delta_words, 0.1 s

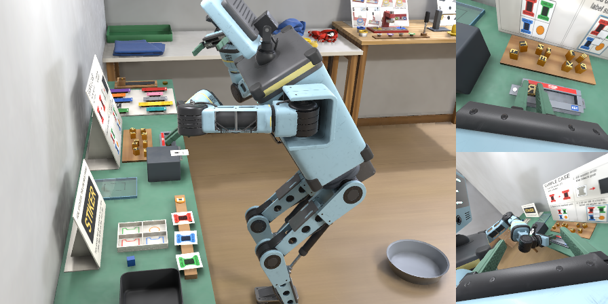R -72 551 1954, -42 22 -88, -80 36 47, 110. L -206 832 1713, -74 66 -12, -16 -1 99, 16. Base. Camera 1672, 1 46 89, 100 -2 0

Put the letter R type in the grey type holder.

R right 0 L right 0 open 15 B500500500
